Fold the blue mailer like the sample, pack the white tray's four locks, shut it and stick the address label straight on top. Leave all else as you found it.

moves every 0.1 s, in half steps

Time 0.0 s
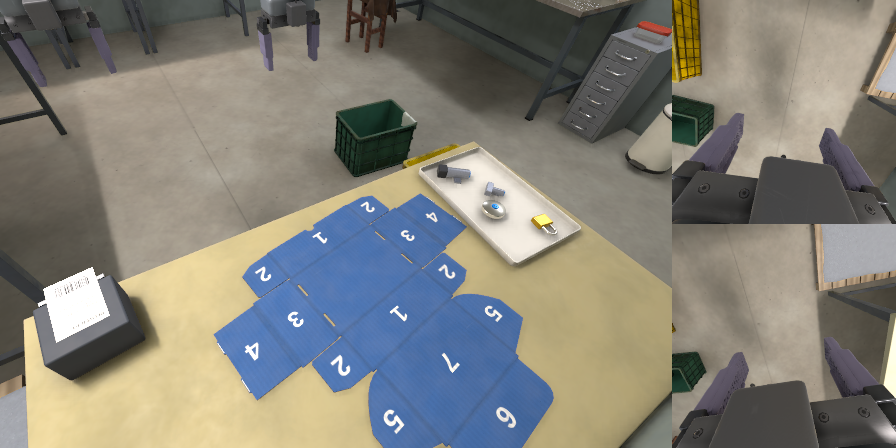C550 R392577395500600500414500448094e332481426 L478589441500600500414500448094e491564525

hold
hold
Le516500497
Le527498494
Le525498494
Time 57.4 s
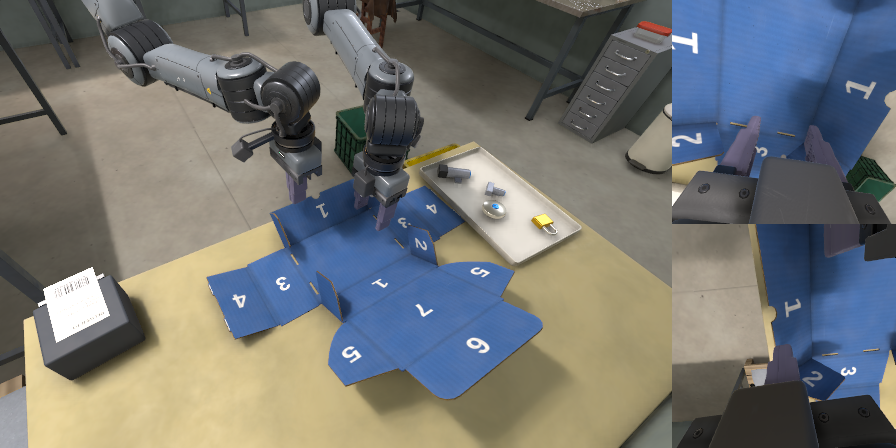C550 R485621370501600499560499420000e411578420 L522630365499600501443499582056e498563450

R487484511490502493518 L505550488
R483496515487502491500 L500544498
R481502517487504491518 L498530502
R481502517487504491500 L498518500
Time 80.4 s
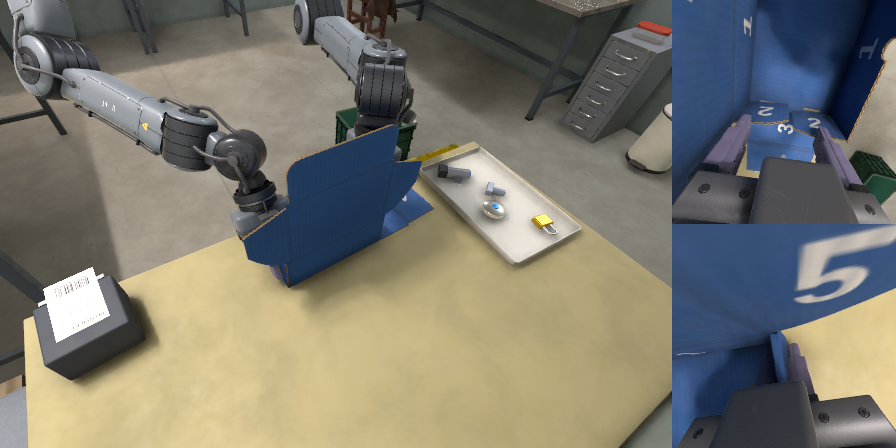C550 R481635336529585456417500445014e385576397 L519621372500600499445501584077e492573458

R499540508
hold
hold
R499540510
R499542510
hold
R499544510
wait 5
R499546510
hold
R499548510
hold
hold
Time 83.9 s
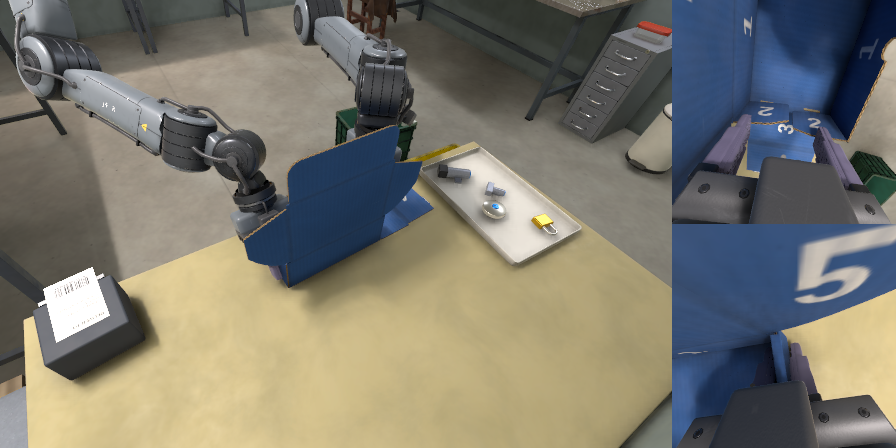C550 R482634336530585457417501444018e385576397 L519621372500600498445502583077e492573458

hold
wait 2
R497512508
R497516508498500500497
R497518508
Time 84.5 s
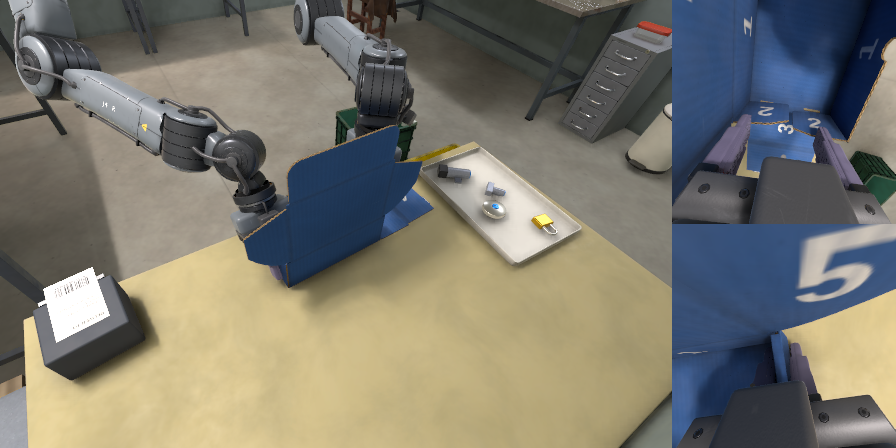C550 R482635336530585457417501444018e385576397 L519621372500600498445502583077e492573458

R495520508498500500494
R495520508
R495522508498502500492
R495522508498502500492
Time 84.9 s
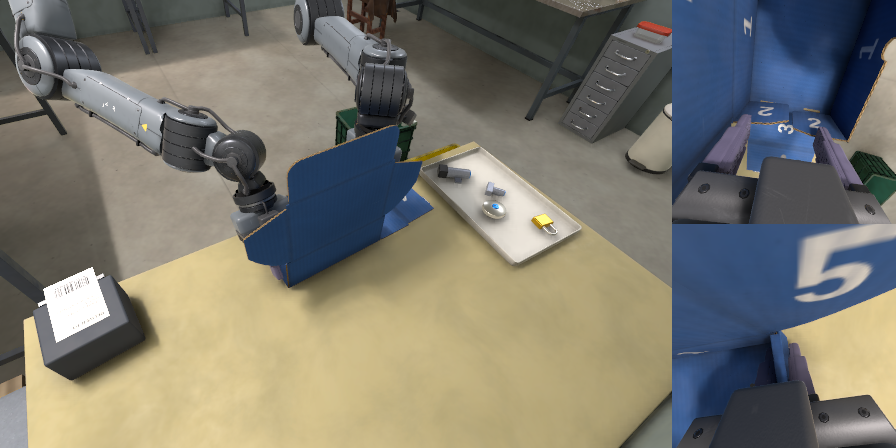C550 R482635336530585457417501445014e385576397 L519621372500600498445502583077e492573458

R497524508498500500493
hold
hold
hold
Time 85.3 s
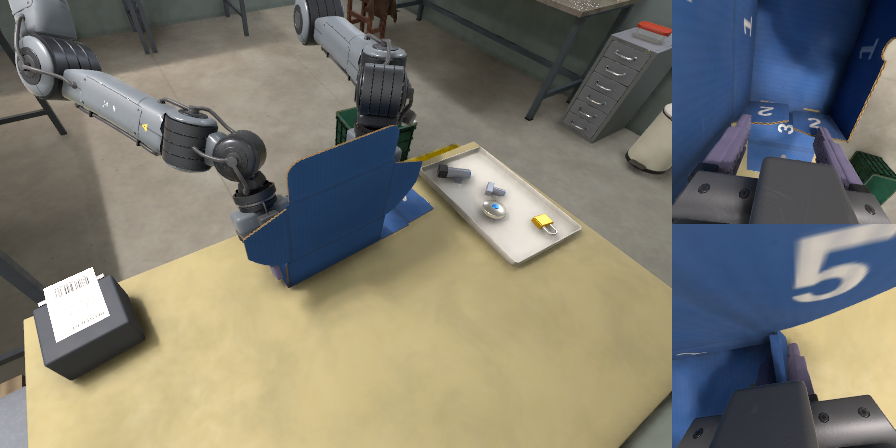C550 R482635335529585457417501445013e385576397 L519621372500600498445502583077e492573458

hold
hold
R497524510498498500508
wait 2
R499526510
R499528510
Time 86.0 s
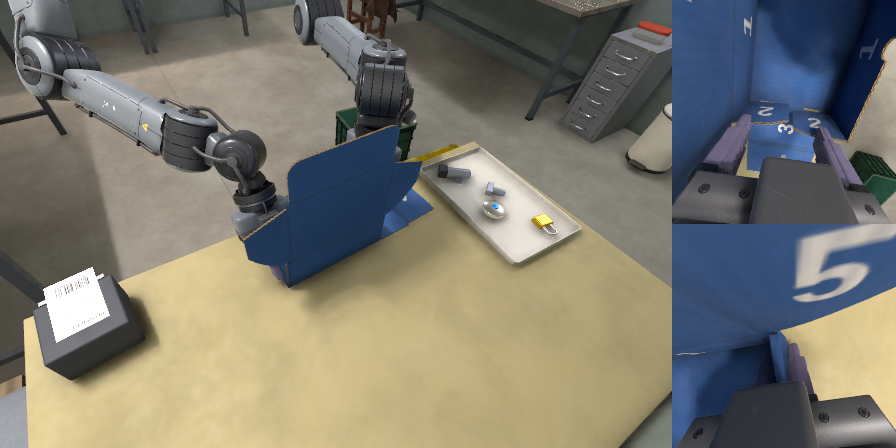C550 R482635335529585456417500445013e385576397 L519621372500600498445502583077e492573458

R497530510
R497532510
R497536510
R497538510
hold
hold
R497540510
R497544510
R497546510
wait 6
R497546510
R497548510
R497550510
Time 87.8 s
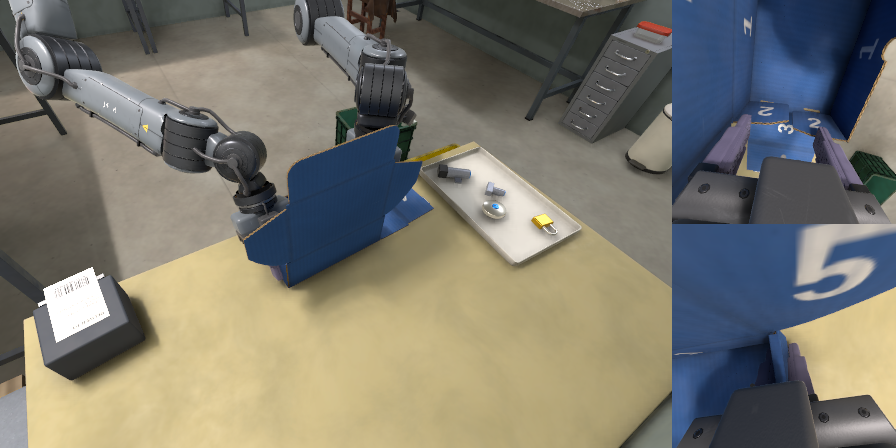C550 R482635336529585457417500445014e385576397 L519621372500600498445502583077e492573458

hold
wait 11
R497538510
R497526510498500498510
R497516510496500498504
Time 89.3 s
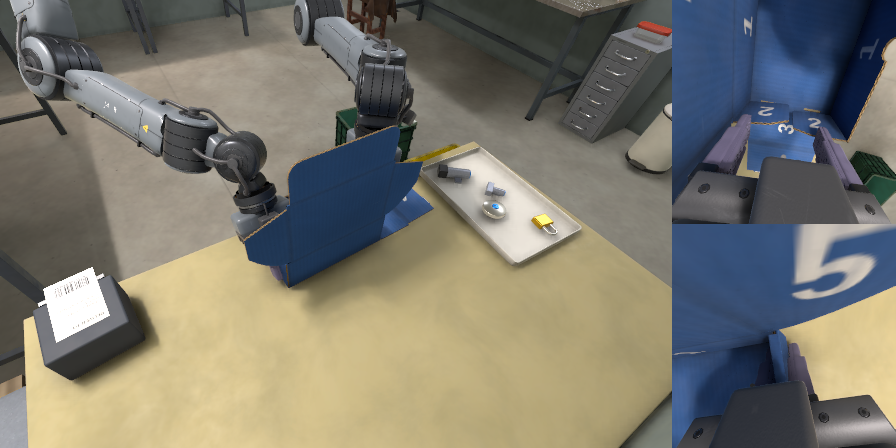C550 R482635336529586458417500445014e385576398 L519621372500600498445502583077e492573458

R499510508
R499504508
R499502508
hold
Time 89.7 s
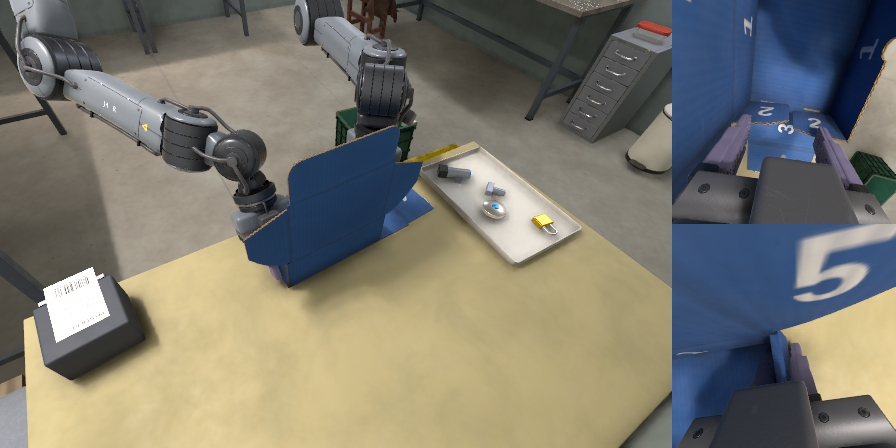C550 R482634336529585457417500445017e385576398 L519621372500600498445502583078e492573458

hold
R497506510498500500500
hold
hold
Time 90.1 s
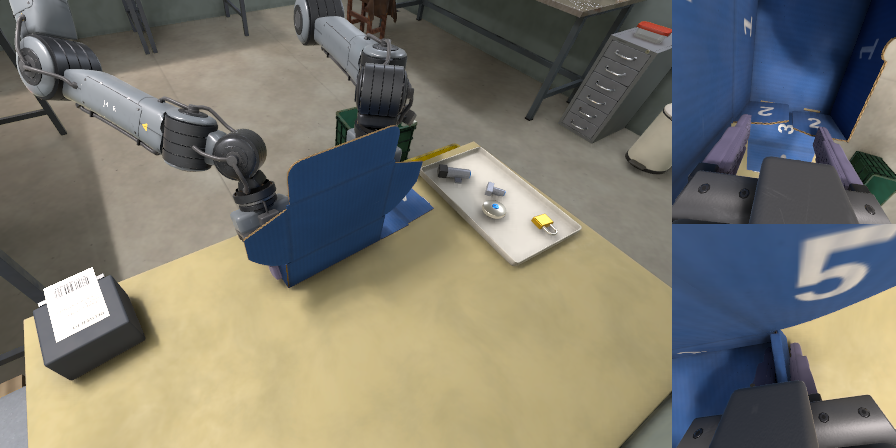C550 R482634336529585457417500444017e385576398 L519621372500600498445502583077e492573458

R497508508
hold
hold
R499512510
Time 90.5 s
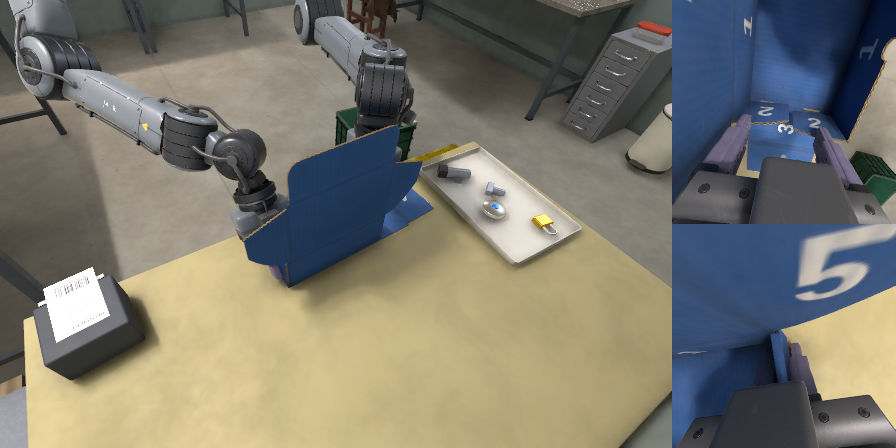C550 R482634336529585456417500444018e385576398 L519621372500600498445502583077e492573458

R501516510498500500497
R503518510
R501520510500500500494
R501520510
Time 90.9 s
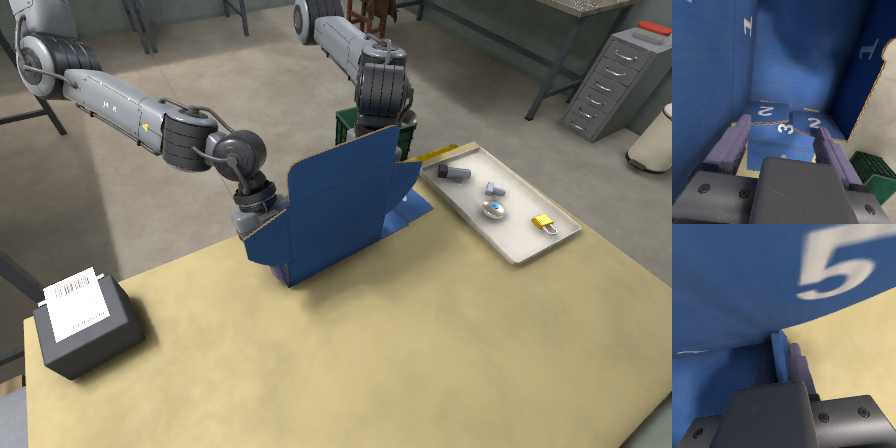C550 R482635336529585457417500444016e385576398 L519621372500600498445502583077e492573458

R501520510
hold
R501520510498500500492
R501522510498500500492
R501522510498500500493
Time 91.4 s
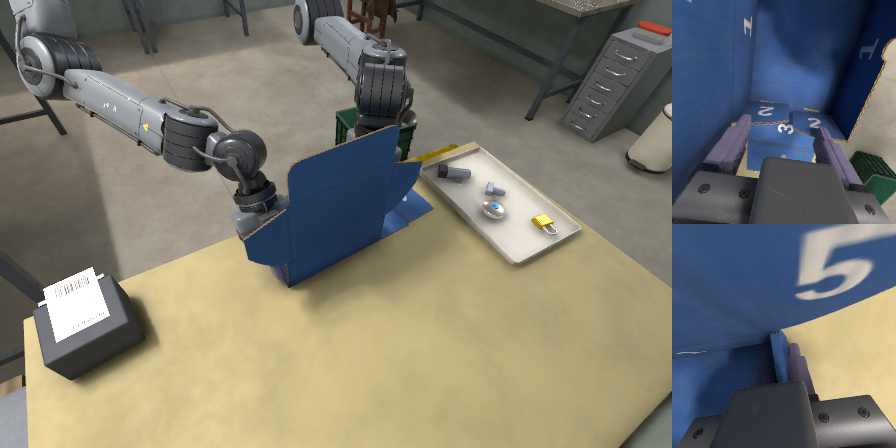C550 R482635336529585457417500445015e385576398 L519621372500600498445502583077e492573458

hold
hold
hold
hold
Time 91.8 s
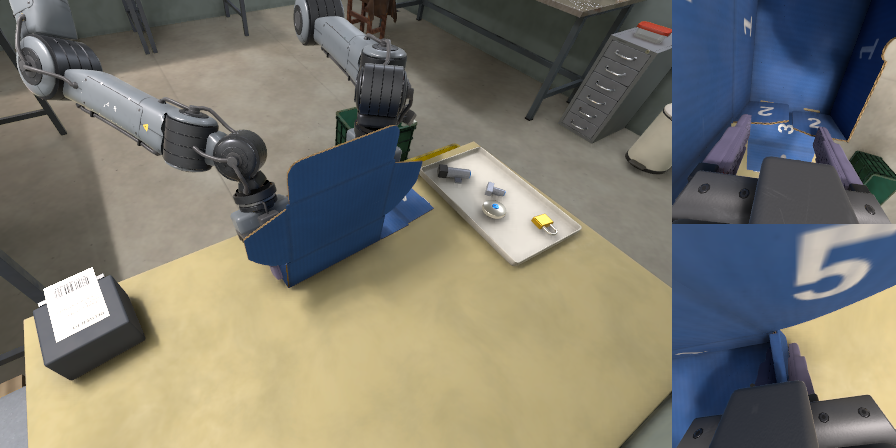C550 R482635336529585457416500445014e385576398 L519621372500600498445502583077e492573458

hold
R503522512498498500507
hold
R503524512
hold
R503526512
R503528512
R503532512
R503534512
R503538512
hold
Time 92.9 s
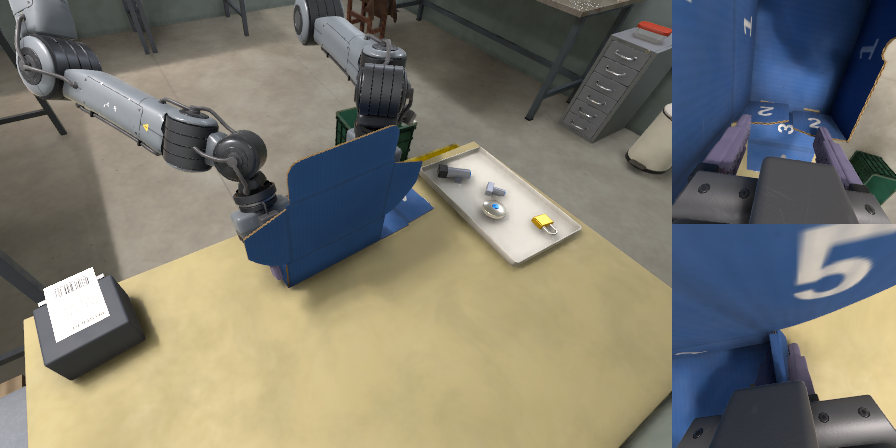C550 R482635336529585456417500445014e385576398 L519621372500600498445502583077e492573458

hold
R503540512
R503542512
R503542512
R503544512
hold
hold
hold
hold
hold
R503544512
R503546512
hold
R503548512
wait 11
R503536512
R503526512498500498510
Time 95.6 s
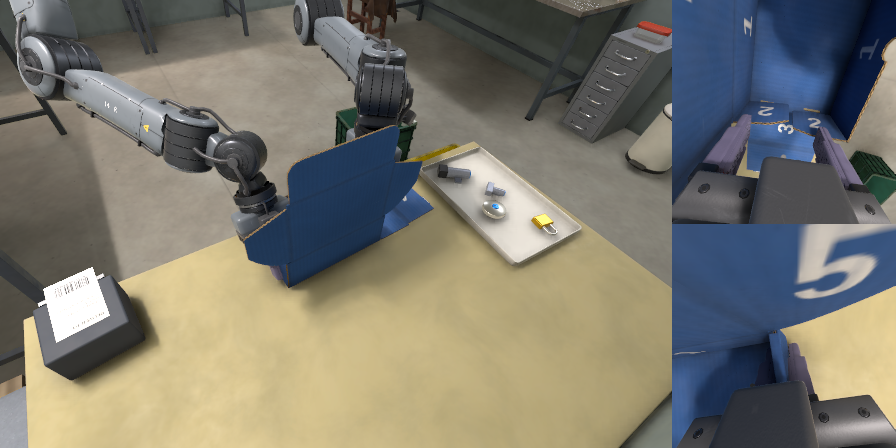C550 R482635336529586457417500445014e385576398 L519621372500600498445502583077e492573458

R503516512498498498503
R503510512
R503504510e495496492
R503502510496500498500
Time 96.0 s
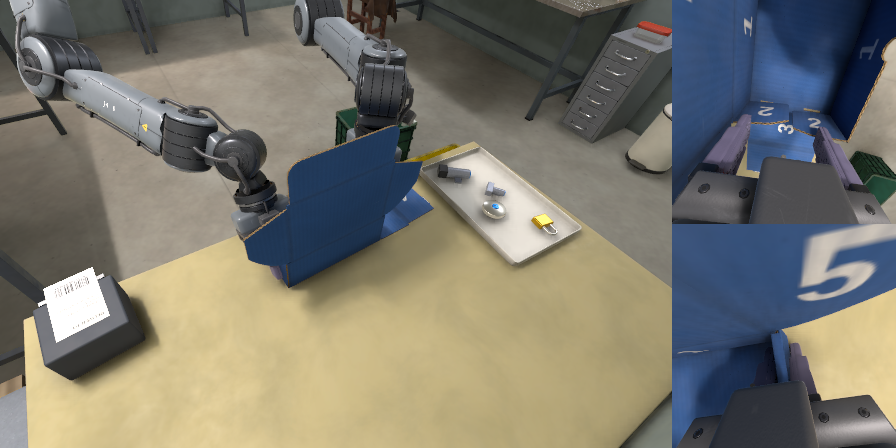C550 R482635336529586457417500444017e385576397 L519621372500600498445502583077e492573458

hold
R501506510
hold
hold
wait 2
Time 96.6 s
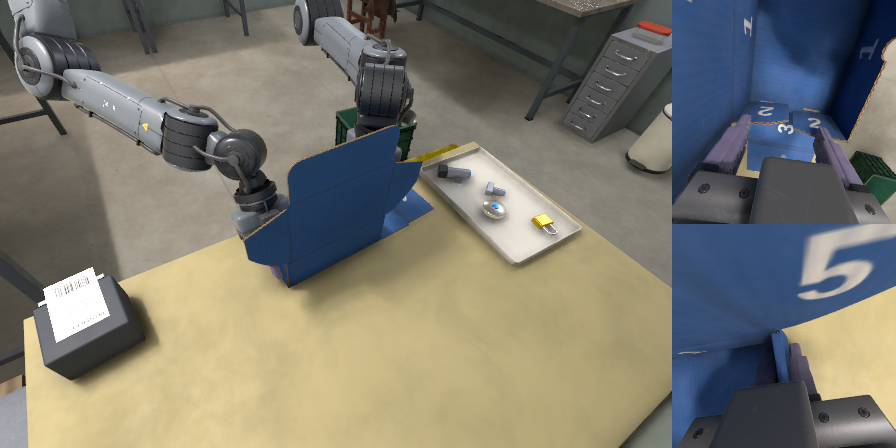C550 R482634336529585457417500445017e385576397 L519621372500600498445502583077e492573458

R495510508
R492514505498500500497
R492518505
R492520505500500500494
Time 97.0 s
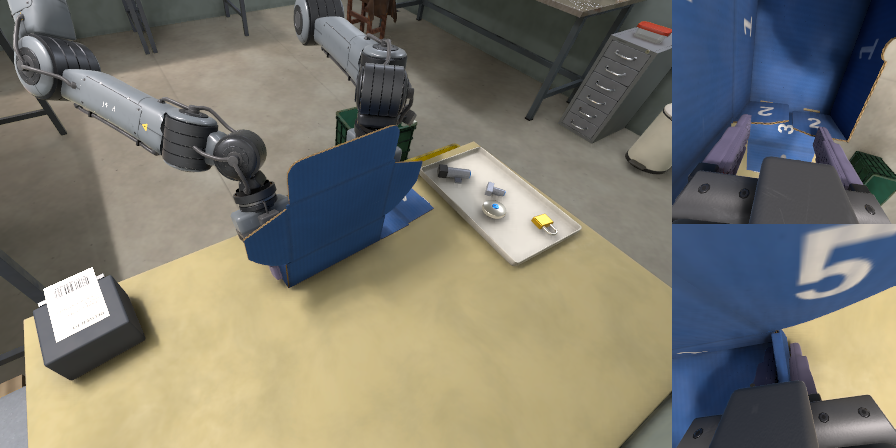C550 R482635336529585456417500445017e384576397 L519621372500600498445502583077e492573458

R492520505
R492520505498500500494
R492520505498498500504
R492520505498498500490
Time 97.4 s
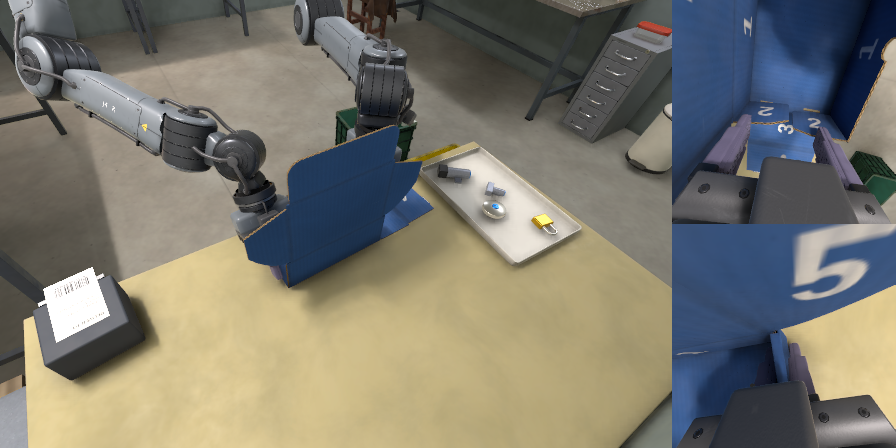C550 R482635336529585457417501445015e384576397 L519621372500600498445502583077e492573458

hold
R494522506
hold
hold
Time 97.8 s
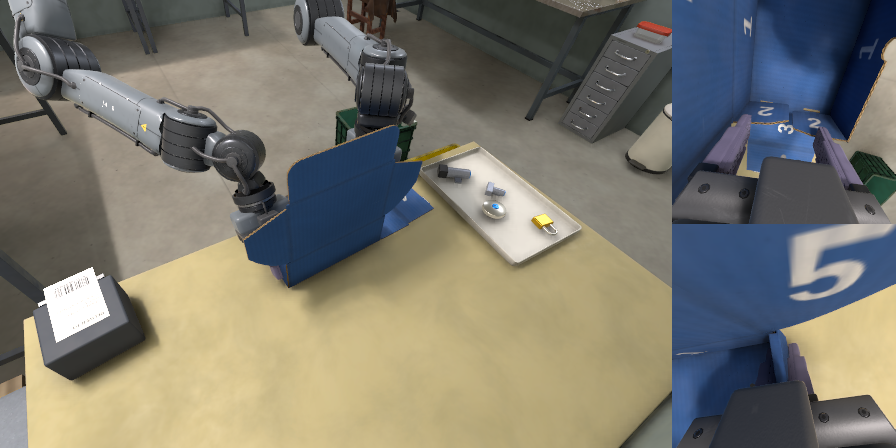C550 R481635336529585457416501445013e384576397 L519621372500600498445502583077e492573458

R494522506
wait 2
R494522506498498500508
hold
R494524506
hold
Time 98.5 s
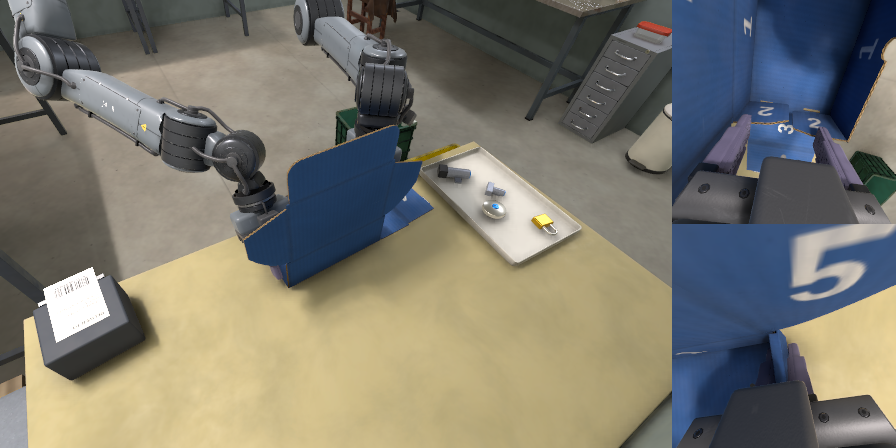C550 R481635336529585457417501445013e384576397 L519621372500600498445502583077e492573458

R494526506
R494528506
R494532506
R493534508
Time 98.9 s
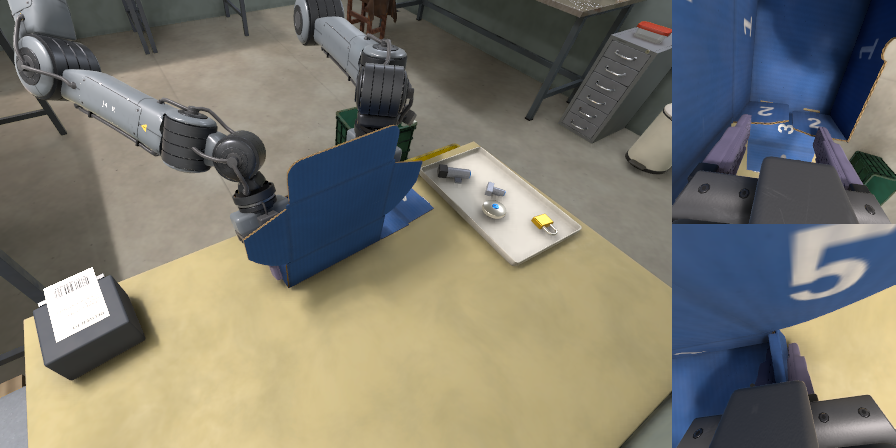C550 R481635336529585457417500445013e385576397 L519621372500600498445502583077e492573458

R493534508
hold
R493534508
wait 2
R495522510498500500490 L493520513
R497512512 L495510514502498502494
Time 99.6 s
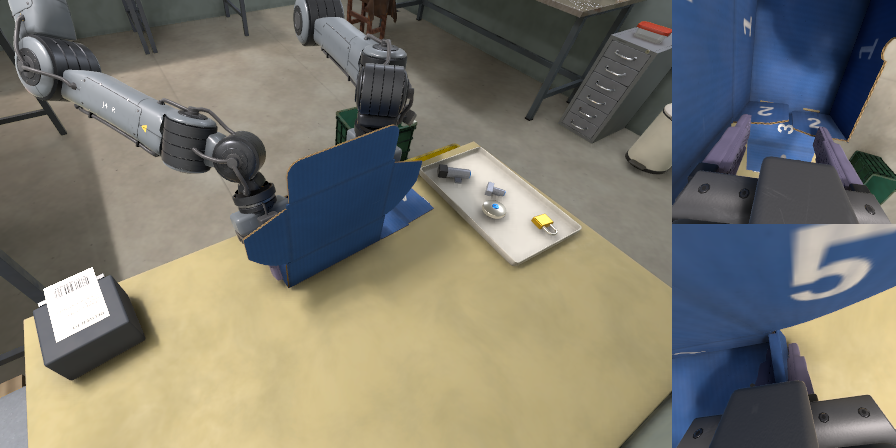C550 R481635336529585457417500445013e384576397 L519621372500600498445501583078e492573458

R497508512 L502492522487488493500
L512476531471472486480
L522480532472452494500
R498508504 L530492524479436506472
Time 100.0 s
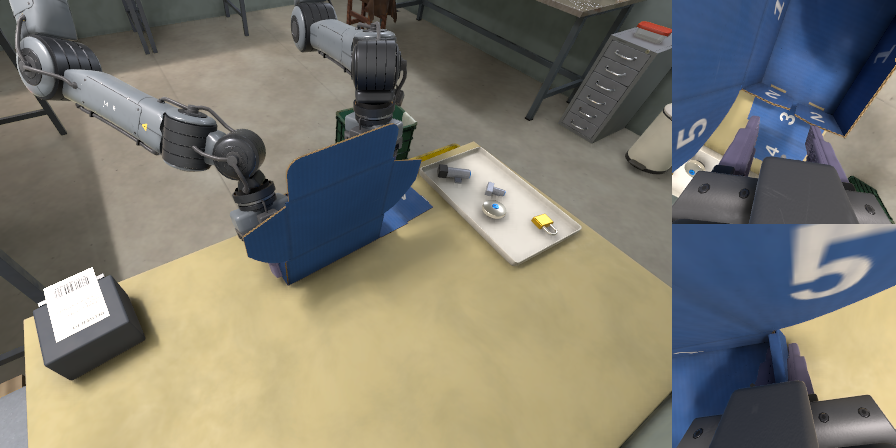C550 R481635337529586457417500445013e385576397 L522617378508598482424517563051e489581469

R498508500 L535500517483428511500
R496508500 L535504519483428511485
L534504521483428513500
L534504523483428513485
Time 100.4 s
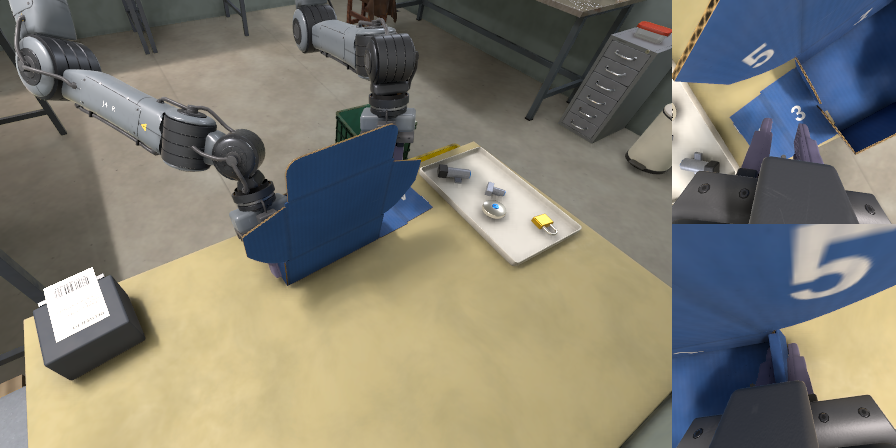C550 R481635337529586457417500445012e384576397 L530617382511596474402514511023e489585477

R498508500 L536506521483428511500
L538510521483430511484
L540514523483430513500
L544520524485434513500
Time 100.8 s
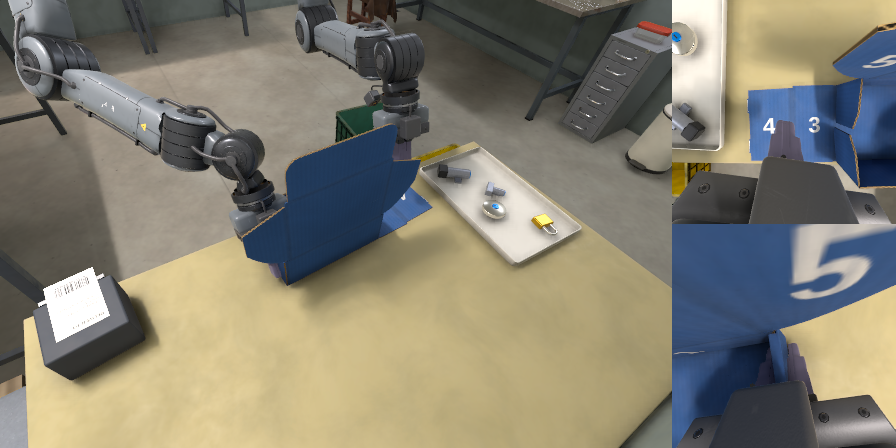C550 R481635337529586457417500445012e384576397 L539619387517594470410503456000e490587483

L548532528499458512500
L552544530513484511500
L558558529517496511500
L558566529517500511500
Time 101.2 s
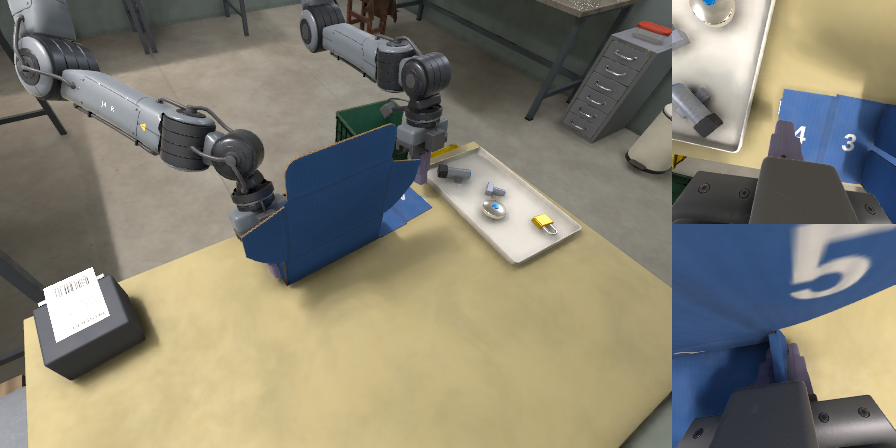C550 R480635337529586457417500445012e384576397 L551631394512597480417499444000e494586481

L537542519511502507500
L511514507
hold
hold
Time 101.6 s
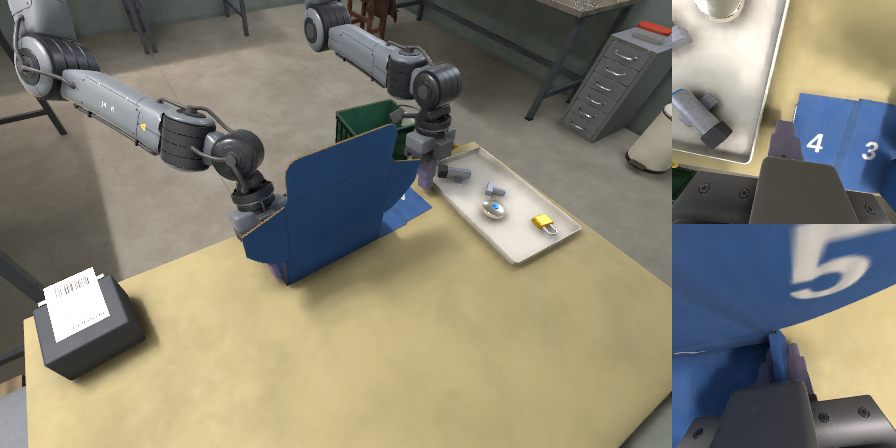C550 R481635336529585457417500445012e384576397 L554634395510598483416499445000e496584478

L497514508
L495528512
L493530510
L494522502
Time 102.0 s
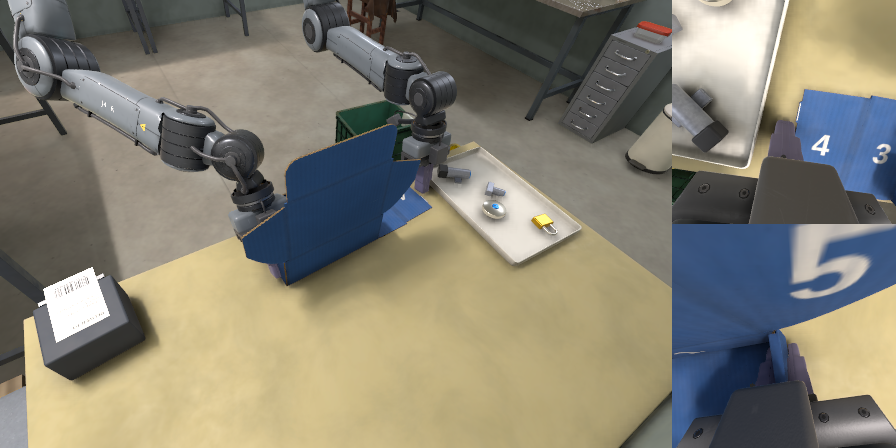C550 R481635336529585457417500445012e384576397 L554638397510598483416499445000e496585480

L488512495
L481510490
L479510488
hold
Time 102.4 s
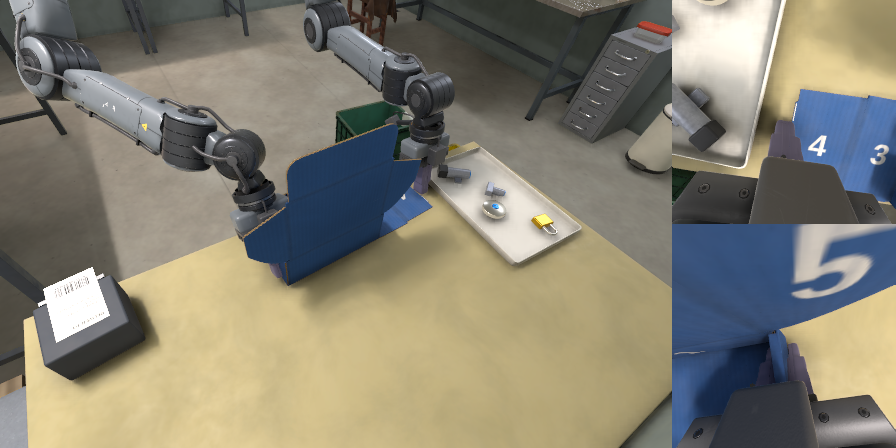C550 R481635337529585457417500444012e384576397 L553639396511598484417501445000e496585480

L485504493
L487496493
L489484491496500500500
L493474489492500499500
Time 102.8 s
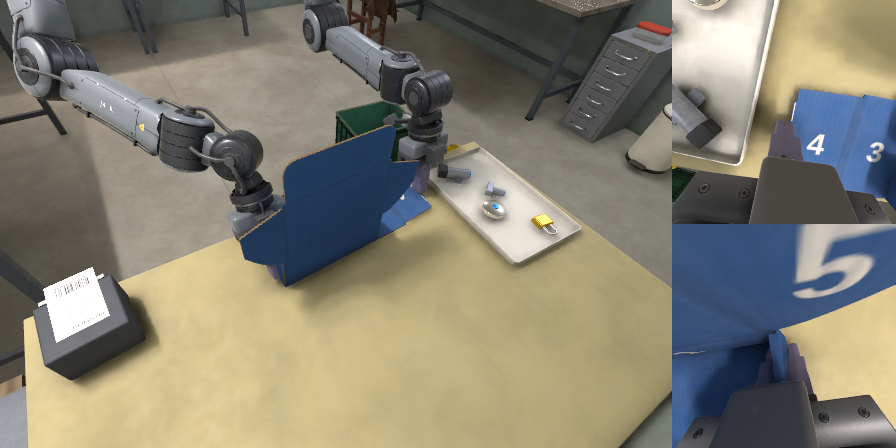C550 R480635336528585457417500445012e384576397 L552636395512598483416501445000e495585480

R504508506498500498500 L493470487481498509500
L491468481473498518500
L488472477468498522500
L484478475468498522500
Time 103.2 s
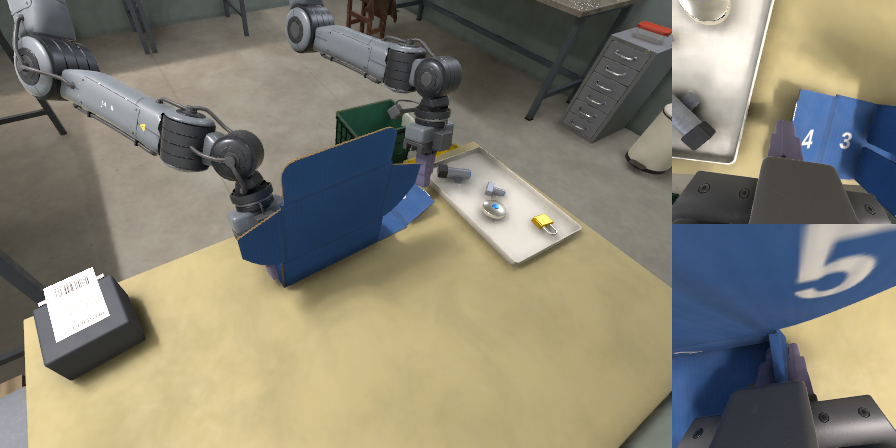C550 R480635336527586456415500447013e384576397 L551630392501593464419480445000e486585475

L485490483479498514500
hold
hold
hold
hold
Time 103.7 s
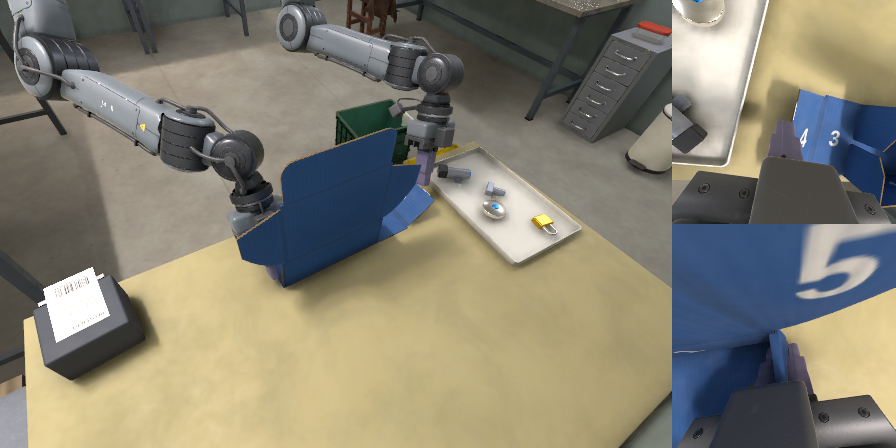C550 R479635336527586456415499447013e384576397 L551629391498591459420474446000e482583471

Le506500502
Le513502507
Le515502507
Le518500505
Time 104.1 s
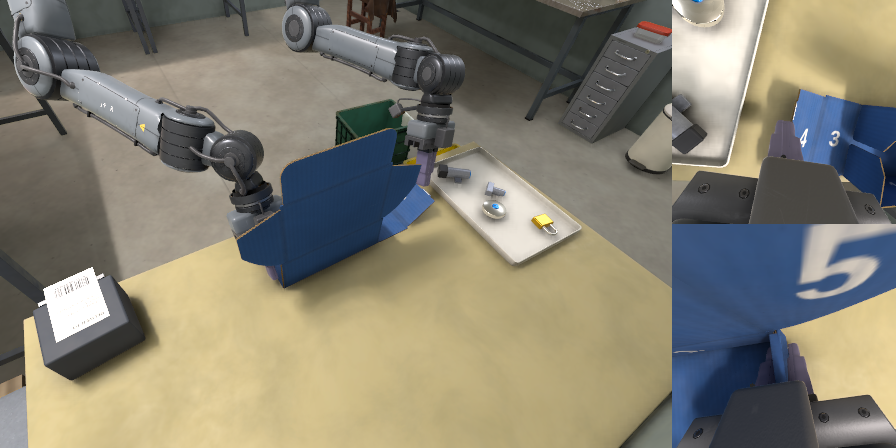C550 R479635336527586456416500447013e384576397 L551629391498591459420474446000e485584473

Le520500506
Le524500504
Le526498506
L490504495e528496504
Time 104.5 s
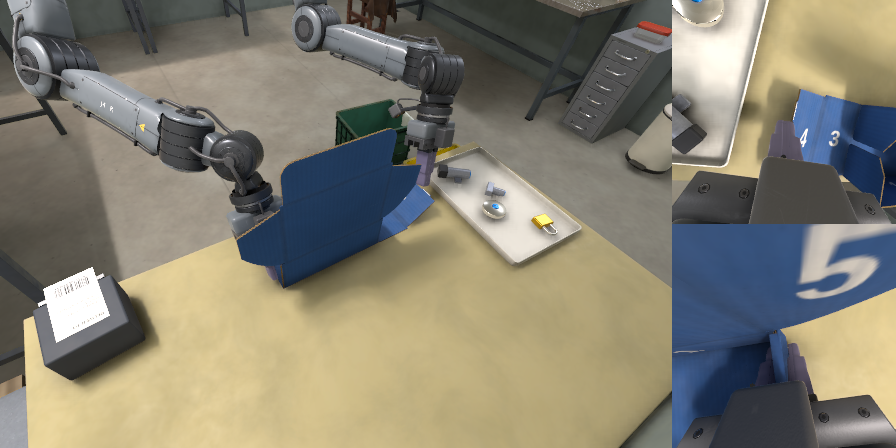C550 R479635335527586456416499446013e384576397 L551629390498591459420474446000e490584475

L489500493495502510500e517492489
L487496493489500517500e498486470
L481492488486500521500
L479490486486500521500
